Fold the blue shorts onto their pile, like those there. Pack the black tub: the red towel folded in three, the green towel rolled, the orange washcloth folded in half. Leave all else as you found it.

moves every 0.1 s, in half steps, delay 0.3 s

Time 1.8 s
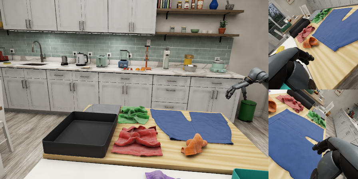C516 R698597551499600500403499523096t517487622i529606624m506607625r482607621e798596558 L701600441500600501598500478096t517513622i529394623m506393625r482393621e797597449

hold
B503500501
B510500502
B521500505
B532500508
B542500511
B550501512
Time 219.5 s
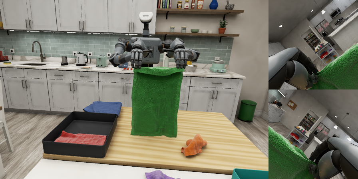C516 R509533485496587450494450414003t517542621i525562624m506561624r487557621e466538600 L564533481496586449507551586001t516458622i524442626m506441626r487450621e620525597

L501496498
L502500501498500499500r500501500
hold
hold
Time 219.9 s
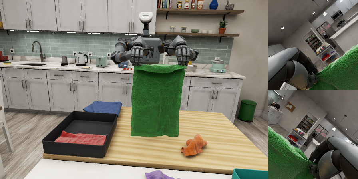C516 R509530481496585448494448415003t517542621i525562624m506561624r487557621e468535599 L564530477496585447507553585001t516458622i524442626m506441626r487450621e618524596

hold
hold
hold
hold
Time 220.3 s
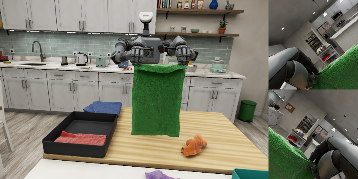C516 R509530481496585447494447415003t517542621i525562624m506561624r487557621e467535599 L564530477496585447507553584001t516458622i524442626m506441626r487450621e618524596

hold
hold
R500514507503500499500 L501518505502498501500
R502530513 L501536510504498500500
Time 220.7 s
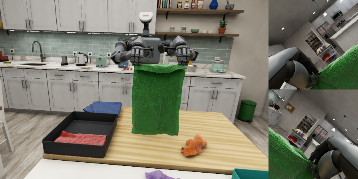C516 R509530481496585447494447415003t517542621i525562624m506561624r487557621e467535599 L564530477496585447507553584001t516458622i524442626m506441626r487450621e618524596

R502540524504500500500 L502548520504498500500e515516514
R502538536505500499500 L504544533504500500500
R504532549507500500500 L505538547507500500500
R505524559507500500500e474532520 L505526559507500500500
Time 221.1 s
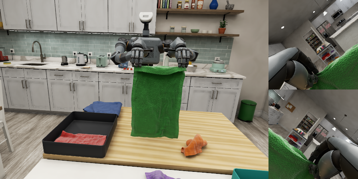C516 R509535483496586449494449414003t517542621i525562624m506561624r487557621e466539601 L564535479496586449506552585001t516458622i524442626m506441626r487450621e619527597

R504520565507500500500 L504522565507500500500
R503522567507500500500 L503522567507500500500
R504526565507500500500 L502526564507500500500
R504530560507500500500 L503532558507500500500
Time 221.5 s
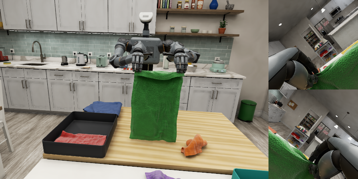C516 R510541493497588453493453412003t517542621i525562624m506561624r487557621e461547605 L566542489497588452506548588001t516458622i524442626m506441626r487450621e626530603

R504536556507500500500 L504536553507500500500e528504531
R505538551507500500500 L504540553507500500500e527502530
R505540551507500500500 L502542552507500500500
R503542550507500500500 L503544550507500500500
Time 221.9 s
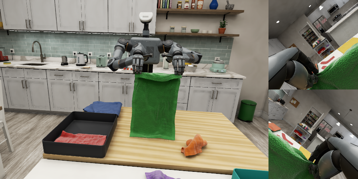C516 R511547507497590457493457410003t517542621i525562624m506561624r487557621e458555611 L566549503497590457506543590001t516459622i524442626m506441626r487450621e633531610

R503546550507500500500 L504544549507500500500
R504546549506500501500 L502546548507500500500
R503548546506500501500 L503548546507500500500
R503548546507500500500e486522531 L503550546505500499500
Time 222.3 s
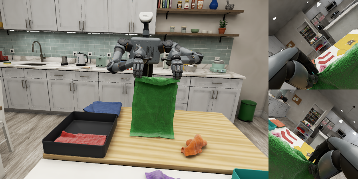C516 R512557518498592461493461408003t517542621i525561624m506561624r487557621e456562618 L567558514497592461506539592001t516459622i524442626m506441626r487450621e638533616

R502550548507500500500e485522533 L502552545505500499500
R502550548507500500500e490522533 L502550545507500500500
R503550546507500500500e491522534 L503550546507500500500
R503548546505500499500 L503550546507500500500
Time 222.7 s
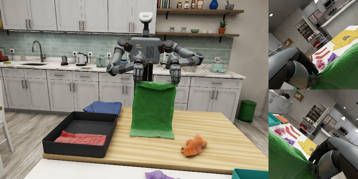C516 R512567528497594466493466406003t517542621i525561624m506561624r487557621e453567625 L568568524498594465506535594001t516459622i524442626m506441626r487450621e641536622

R505548547507500500500 L503550546507500500500
R504548549507500500500 L502548548507500500500
R502548548507500500500 L502548548507500500500e511504525
R502546548507500500500 L502548548507500500500
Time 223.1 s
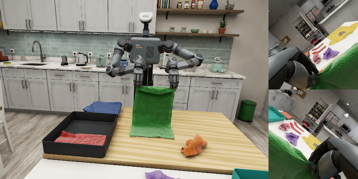C516 R513577537498595469493469405003t517541621i525561624m506561624r487557621e452571631 L568578533498595469506531595001t516459622i524442625m506441626r487450621e643538627

R502546548507500500500 L503548546507502500500
R504546549507500500500 L503548546507500500500
R504546549507500500500t502510496e490510533 L502546548507500500500
R505548547507500500500e490508533 L502548548507500500500
